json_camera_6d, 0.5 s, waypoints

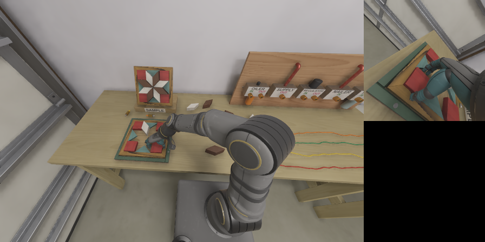R -131 134 628, 0 65 76, -100 -5 4, 63, tips 12 2 105, 18 77 106, 3 77 106. Base. Camera 1459, 0 -65 -76
{"arm": {"position": [-0.131, 0.134, 0.628], "rotation": [-0.064, 0.761, -0.646, -0.998, -0.047, 0.042], "gripper": 0.063, "thumb": [0.012, 0.002, 0.105], "index": [0.018, 0.077, 0.106], "middle": [0.003, 0.077, 0.106]}, "base": [0.000, 0.000, 0.000]}

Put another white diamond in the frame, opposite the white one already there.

{"arm": {"position": [-0.063, 0.085, 0.617], "rotation": [-0.179, 0.750, -0.637, -0.976, -0.053, 0.212], "gripper": 0.062, "thumb": [0.012, 0.003, 0.105], "index": [0.018, 0.076, 0.106], "middle": [0.003, 0.075, 0.106]}, "base": [0.000, 0.000, 0.000]}
